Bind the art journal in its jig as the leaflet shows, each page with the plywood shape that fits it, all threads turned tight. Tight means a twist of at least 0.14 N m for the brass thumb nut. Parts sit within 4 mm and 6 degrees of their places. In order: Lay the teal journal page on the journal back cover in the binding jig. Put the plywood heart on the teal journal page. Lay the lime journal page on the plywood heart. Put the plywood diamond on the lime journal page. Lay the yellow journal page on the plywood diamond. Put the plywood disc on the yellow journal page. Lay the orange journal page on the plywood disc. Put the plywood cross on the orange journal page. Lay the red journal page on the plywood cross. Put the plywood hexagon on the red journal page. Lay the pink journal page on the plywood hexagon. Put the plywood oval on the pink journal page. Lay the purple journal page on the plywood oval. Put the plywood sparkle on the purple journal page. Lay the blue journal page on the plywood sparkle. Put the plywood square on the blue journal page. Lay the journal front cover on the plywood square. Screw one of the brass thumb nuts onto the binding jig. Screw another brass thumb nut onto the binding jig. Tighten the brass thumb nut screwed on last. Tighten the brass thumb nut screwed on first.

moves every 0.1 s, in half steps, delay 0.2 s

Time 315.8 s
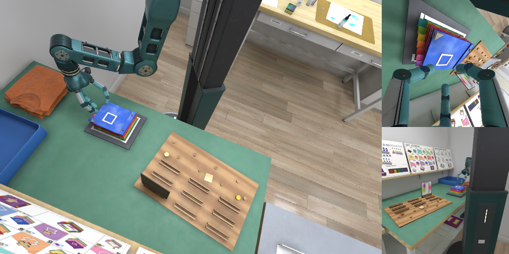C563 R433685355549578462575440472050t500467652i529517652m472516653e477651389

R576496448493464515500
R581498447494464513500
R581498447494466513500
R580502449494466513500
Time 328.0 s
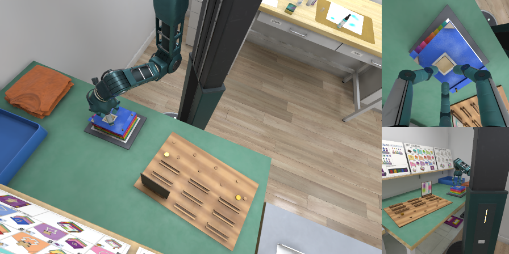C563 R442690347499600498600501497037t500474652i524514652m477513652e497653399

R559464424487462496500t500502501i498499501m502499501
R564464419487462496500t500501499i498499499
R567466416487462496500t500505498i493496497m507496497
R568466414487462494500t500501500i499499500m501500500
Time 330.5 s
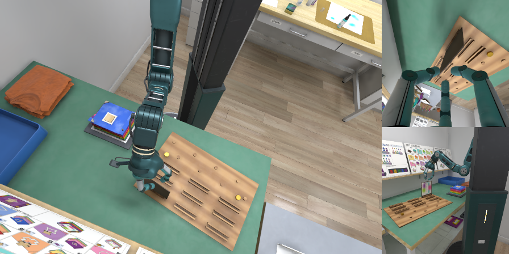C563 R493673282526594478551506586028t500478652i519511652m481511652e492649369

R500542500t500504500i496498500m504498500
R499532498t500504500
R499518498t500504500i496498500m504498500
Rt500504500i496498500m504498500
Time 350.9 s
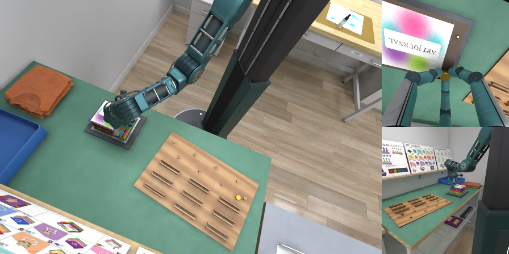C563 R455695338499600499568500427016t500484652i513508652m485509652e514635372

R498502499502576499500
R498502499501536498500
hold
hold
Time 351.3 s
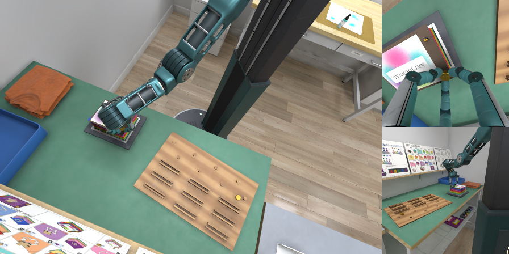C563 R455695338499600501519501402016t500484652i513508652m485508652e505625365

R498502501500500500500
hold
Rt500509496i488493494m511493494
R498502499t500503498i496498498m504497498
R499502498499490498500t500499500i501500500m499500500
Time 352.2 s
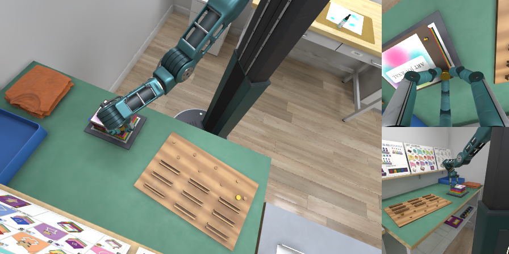C563 R454695338500600500538500408020t500482652i516509653m484509652e510630368

R500500500500382500500t500497499i502501499m498501500
R499500502500382500500t500503500i497498500m501499501
R499500502500384500500t500503501m503498501
R499500502499390502500t500504500m504498500
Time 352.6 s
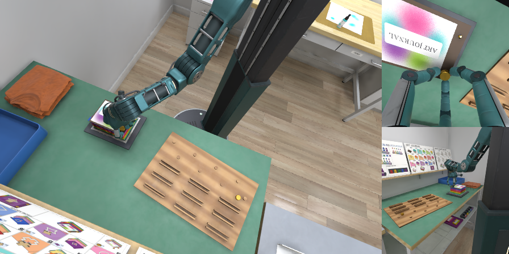C563 R455695337500600501594500466025t500478652i517510652m482511652e519641379

R500500500498422501500t500501500i498499499m501499499
Rt500505497i492495495m506496496
R500500500500530500500t500509495i486492492m511493493
R501500498500584500500t500508496i488493494m510494495
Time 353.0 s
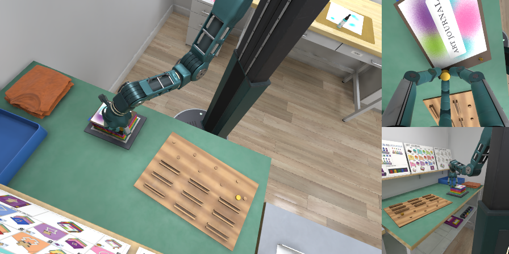C563 R455695338500600501595500530019t500481653i515509653m485509652e522644385

R501500498500612500500t500508496
R501498498499618502500t500510496i487493493m511494495
R500498500499620502500t500511495i486492491m512493493
R498498499500620500500i485491491m513492493
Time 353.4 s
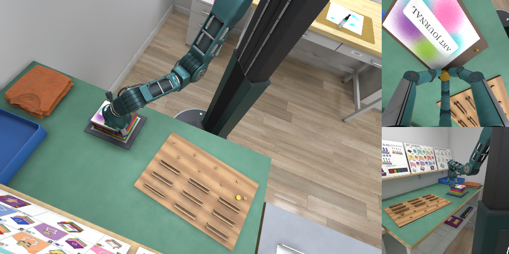C563 R455695338500600500597500474016t500482651i514508652m486508651e519640378

R498498499502618501500
R500498500502612499500t500509496i489494494m510494495
R500498500502580499500t500503499i496498499m503498499
R499498502t500499500i501500500m499500500
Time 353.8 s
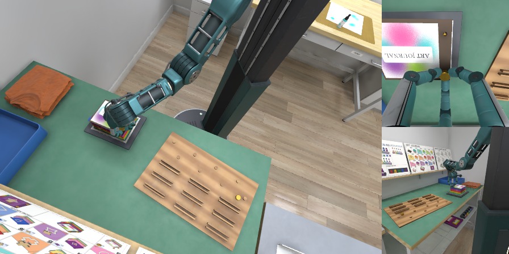C563 R455695337499600500546500411016t500482652i513508652m486508651e508629367

R500498500500472500500t500499500m499501500
R502500501500418500500t500498499i501501499m498501499
R504500501500388500500t500498499i501501499
R501500502502382501500m498501500
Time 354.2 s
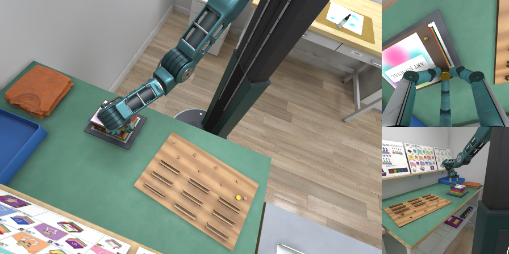C563 R454695337499600500538500408020t500480652i515509652m485509651e510630368

R499500502502382501500t500499500
R499500502500384500500t500500501i499500501m499500502
R499500502500384500500t500502501i498499501m501499501
R499500502500388500500t500503501i497498501m503499501
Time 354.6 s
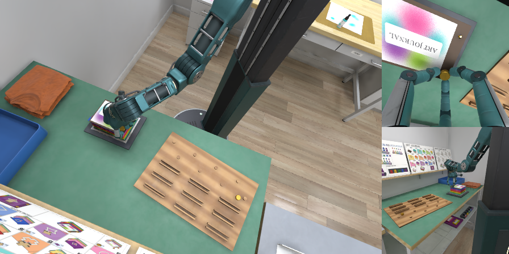C563 R455695337500600501594500466023t500479651i517510652m483510651e519641379

R499500502500420500500t500504500i499500500m504498500
Rt500504500
R500502500500532500500t500504498i493496496m505497497
R500502500500586500500t500507496i488493494m510494494
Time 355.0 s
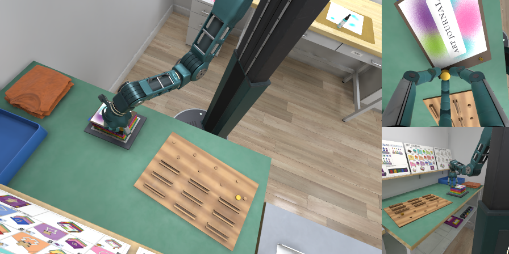C563 R455695338500600501595500531020t500481652i516509653m485509653e522644385

R500500500499612502500t500508495i487492493m512493493
R500500500499616502500t500509496i486492493m512493493
R500500500500618500500t500510495i485492492m514492492
R500500500500618500500t500511495
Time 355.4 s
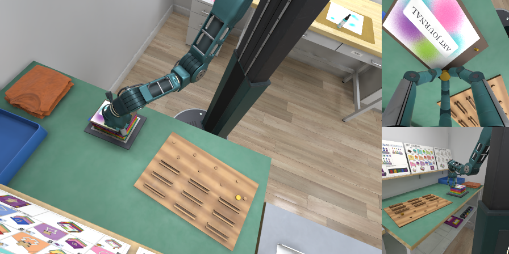C563 R455695338500600500597500474016t500483651i514508652m486508652e519640378

R500498500500618500500
R500498500500612500500t500508496i489494494m511494494
R500498500502578501500t500503499i496498498m504498498
R500498500502534501500t500499500i501500500m499500500
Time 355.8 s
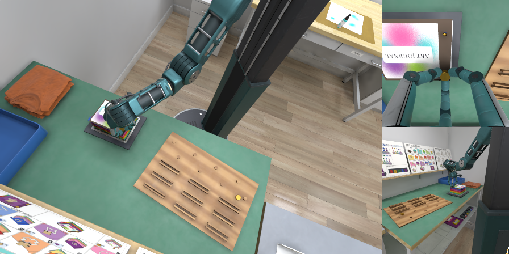C563 R455695338499600500545500411016t500483651i514508652m486508652e508629367

R500498500501470498500t500499500m499501500
R500500500499416498500t500498500i501501500m499501500
R502500501500388500500t500498500i502501500m498501500
R501500502499382502500
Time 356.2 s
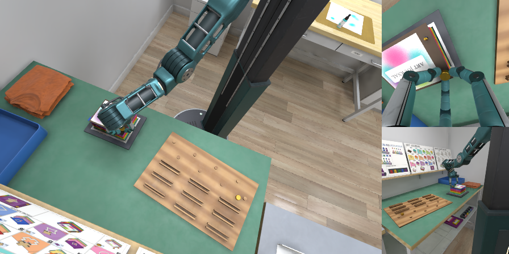C563 R455695338500600500538500408020t500481652i515509652m485509652e509630368

R499500502500382500500i502501500m498501500
R499500502500382500500t500502500i498499500m501499500
R500500500500382500500t500504500i496498500m503498500
R499500502499390502500
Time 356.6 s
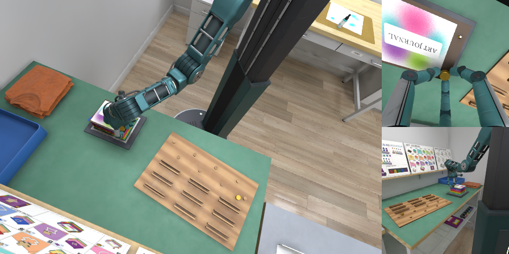C563 R455695338500600500594500466024t500479652i517510652m483510652e519641379

R499500502499422502500t500501500i498499499m501499500
Rt500505497i491495495m506496496
R500500500500530500500t500509496i486492492m512493493
R501500498498584499500t500507497i490494495m510494495
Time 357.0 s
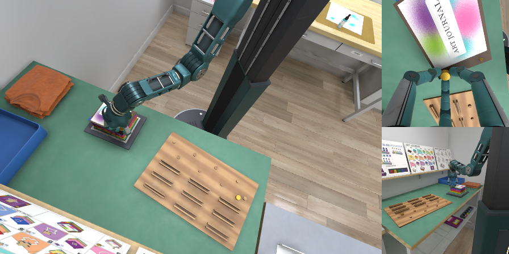C563 R455695338499600501595500531019t500481652i515509652m485509652e522644385

R499500498500612500500t500507497i490495495m510494495
R499500498500618500500t500508496i489494494m511494494
R500500500499620502500t500510496i487493493m512493493
R500500500501620502500t500510495i486492492m513492492
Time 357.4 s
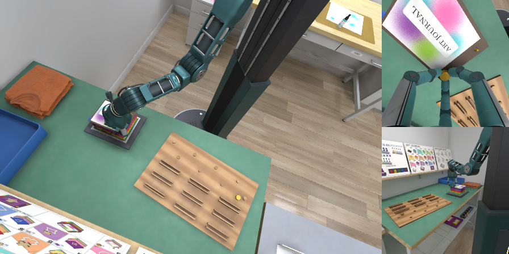C563 R455695338500600500597500474017t500482651i514508652m486508651e518640377

R498498499502618501500
R500498500501610498500
R499498502501580498500
R499498502501544498500
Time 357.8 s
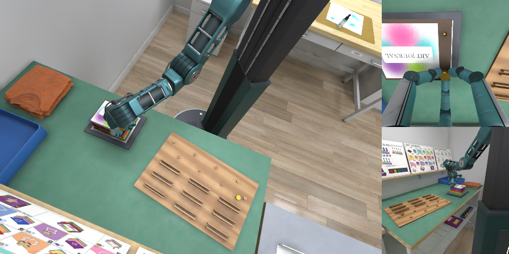C563 R455695338499600500545500411016t500483651i514508651m486508651e508629367

Rt500508496i489494494m510494494
R501498502500504500500t500506498i491495496m508495496
hold
R500498500t500506497i491495495
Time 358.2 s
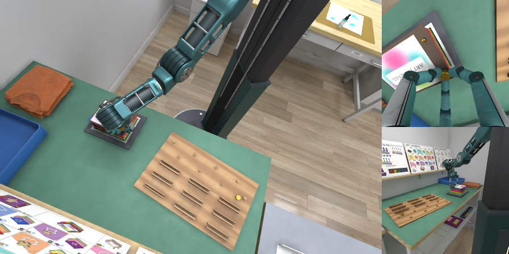C563 R454695338499600500518500402016t500483651i514508651m486508651e505625365

hold
hold
R500500500500498500500t500505498i493496497m507496497
R500500500500490500500t500502499i498499499m502499499
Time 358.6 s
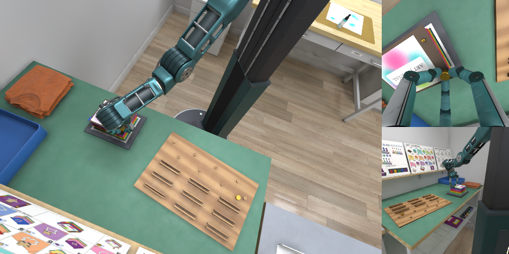C563 R455695338500600500518500402017t500482651i514508652m486508651e505624365

R500500500500454500500t500499500i501500500m499500500
R500500500500412500500t500499500i501501500m499501500
R502500501500390500500t500498500i501501500m498501500
R502500501502384501500i501501500m498501500
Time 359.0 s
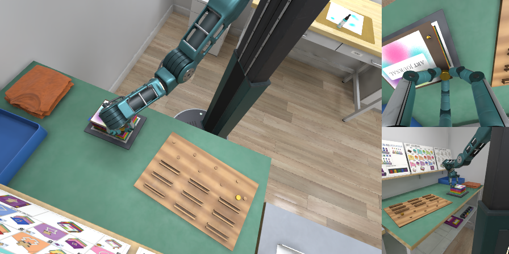C563 R454695337500600500548500412020t500480652i516509652m485509652e510630368

R501500502502382501500
R499500502500382500500t500501501i498499500m501500501
R499500502500384500500t500503501i497498500m503499501
R499500502500390500500t500504501
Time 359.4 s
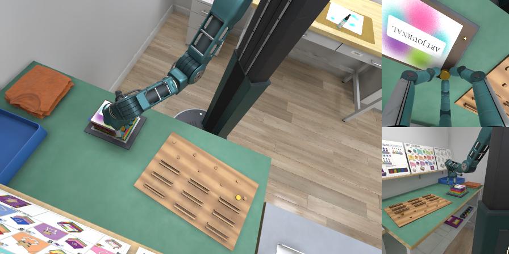C563 R455695338500600501597500477023t500479652i516509652m483510652e519641379

R499500502498422501500t500501499i499499499m501500499
R498500501498466501500t500505497i493496496m506497496
R500502500500530500500t500509495i487493493m512493493
R501502498500584500500t500507496i489494494m511494494
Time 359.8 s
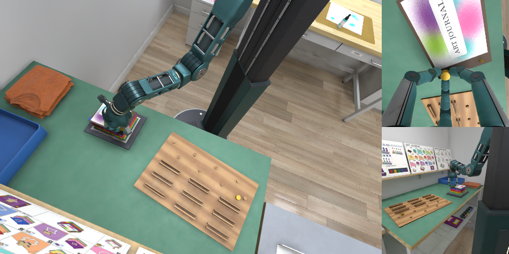C563 R455695338499600500595501531019t500482652i515509652m485509652e522644385

R501500498500612500500t500507497i489494495
R500500500500618500500t500509496i488493493m512493494
R500500500500618500500t500510495i486492492m513493493
R500498500500618500500t500511495m514492492
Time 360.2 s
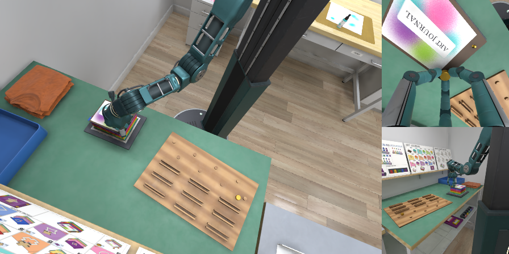C563 R455695338500600500593500464016t500482651i514508652m486508651e518640377

R500498500502620501500i486492492
R500498500502612501500t500508497i489494495m510494495
R500498500502578499500t500503499i496498498m504498498
Rt500499500i501500500m499500500
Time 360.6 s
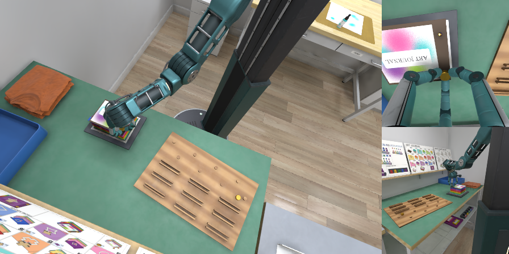C563 R454695338499600500537500407016t500483651i514508651m486508651e508629367

R500498500501470498500m499501500
R500500500500416500500t500498500i501501500m498501500
R502500501500388500500
R501500502500384500500t500499499i501501499
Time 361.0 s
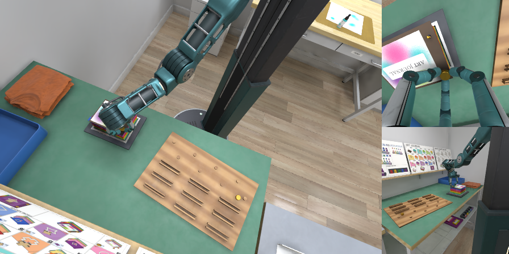C563 R454695337500600500548500412021t500480652i516509652m485509651e509630368

R501500502500382500500
R501502502500382500500t500501501i499499501m501500501
R499500502500382500500t500502501m502499501
R499500502499390502500t500503501i498499501m503498501
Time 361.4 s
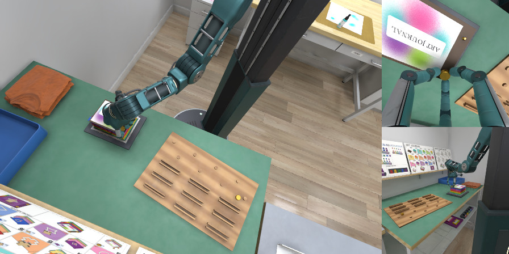C563 R455695338500600501597500477023t500479651i517510652m484509652e519641379

R500500500499422502500t500504500i497498500
Rt500502499i495497498m504498498
R500500500498530499500t500507496i490494494m510494494
R500502500498584499500t500511494i484491490m515491490
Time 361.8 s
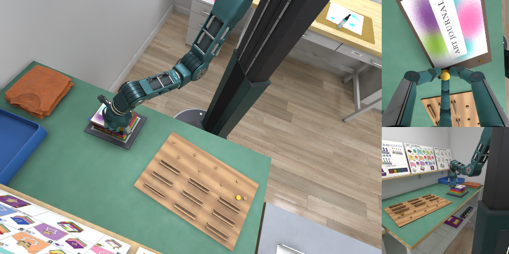C563 R455695338499600501595500531019t500482653i515509653m485508653e522644385

R498500499500612500500t500512494
R498498499502618501500i486492492
R500498500502618501500
R500498500500618500500
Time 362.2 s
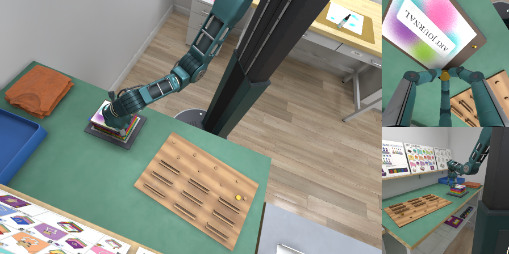C563 R455695338500600500593500464016t500483651i514508652m487508651e518640377

R500498500500618500500
R500498500500612500500t500508496i489494494m511494494
R500498500502580501500t500503499i496498498m504498498
Rt500499500i501500500m499500500
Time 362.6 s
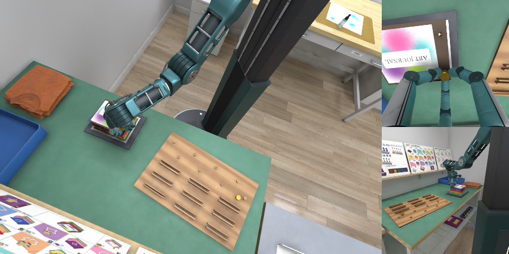C563 R455695338500600500536500407016t500482651i514508652m487508652e508628367

R500498500500468500500t500499500
R500498500500414500500t500498500i501501500m499501500
R502500501500388500500t500498500i501501500m498501500
R501500502500384500500
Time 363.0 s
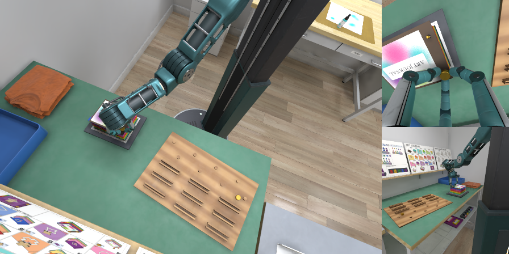C563 R454695337500600500548500412021t500480652i516509652m485509652e510630368

R499500502500382500500
R499500502500382500500t500502501i498499501m501499501
R499500502500382500500t500504500i497498500m503498500
R499500502499390502500t500504500m503498500
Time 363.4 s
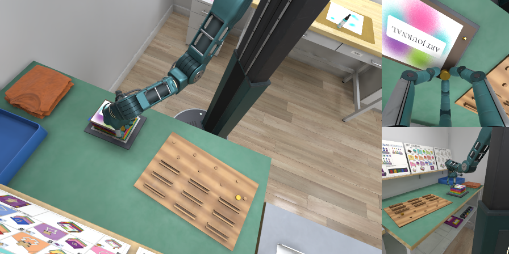C563 R455695337500600500597500476023t500479652i517510653m484509652e519641379

R500500500499422502500t500502499i496498498m503499499
Rt500506497i490494495m508495496
R500500500500530500500t500510495i485491492m514492492
R500500500498584499500t500508496i488493494m510494494
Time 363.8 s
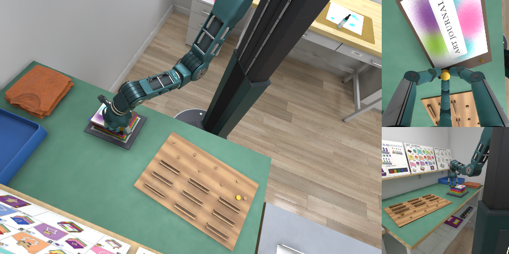C563 R455695338499600501595500531018t500482652i515509653m486508652e522644385

R498500499500612500500m511494494
R498500499500618500500t500509496i487492493m512493493
R500500500502618501500t500510495i485491491m514492492
R500500500502618501500t500511495
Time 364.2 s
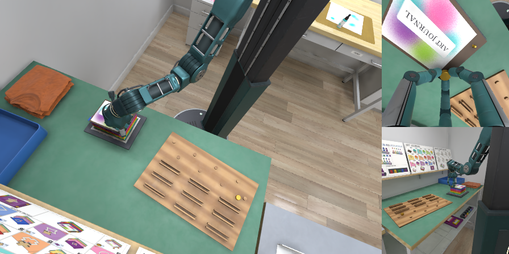C563 R455695338500600500593500464016t500482651i514508652m487508652e518640377

R500500500502618501500
R500498500500612500500
R500498500500580500500
R499498502500542500500
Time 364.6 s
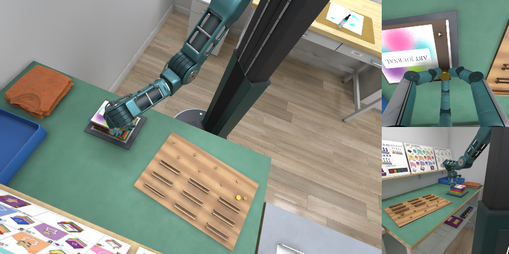C563 R455695338499600500536500407016t500483651i514508652m487508652e508628367

R500498500500516500500t500509496i488493493m512493493
Rt500507497i490494495m509494495
hold
hold
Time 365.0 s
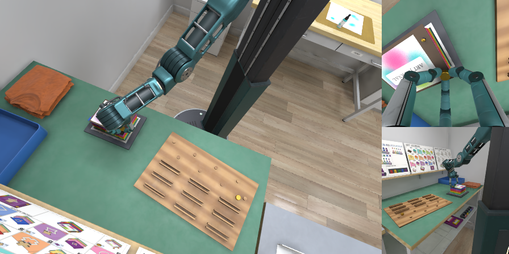C563 R455695338499600500518500402016t500482652i514508652m487508652e505624365

R500498500500498500500t500504498i495497497m505497497
R500498500500490500500t500501500i499500500m501500500
R500500500500452500500t500499500i501500500m499500500
R500500500500412500500t500498500i501501500m499501500
R502500501500390500500t500498499i501501499m498501499
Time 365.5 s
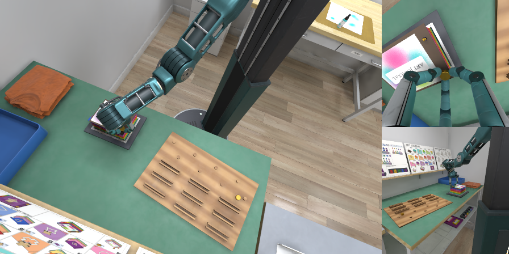C563 R454695337500600500531500405019t500481652i516509653m486508652e507627366

R501500502502384501500t500498500i502501500m497501500
R501500502502382501500i501501499
R501502502500382500500t500501501i498499500m501500501
R499502502500382500500t500504501i496498501m503498501
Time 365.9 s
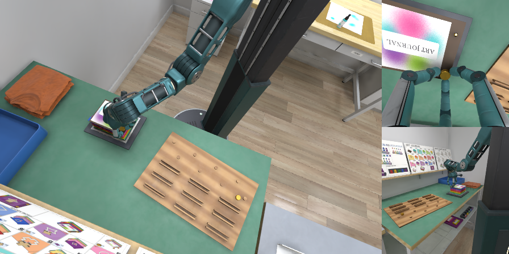C563 R455695337500600501590500457024t500479652i517510652m483510652e517639376

R499500502500390500500i497498500
R500500500499422502500t500501500i499499500m501500500
Rt500505497i493496496m506496496
R500500500498530499500t500509495i487493493m512493493
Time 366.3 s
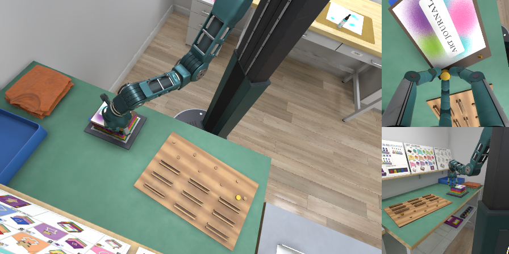C563 R455695338499600501596500528020t500481653i516509653m485509653e522644385

R500500500498584499500t500510495i486492492m513493492
R498500499500612500500t500508496i489494494m511494494
R498498499500618500500t500509495i488493493m512493493
R500498500500618500500t500510495i486492492m513492492
